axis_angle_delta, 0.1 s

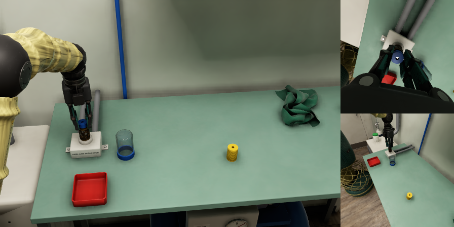R 700 0 1027, 0 0 -100, 74 -68 0, 26. Camera -5 -762 1824, 68 41 -61, 52 -86 0

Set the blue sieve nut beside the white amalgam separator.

position: -0.1 0.0 0.0; rotation: 0.00 0.00 1.00 8.0; gripper: 0.0
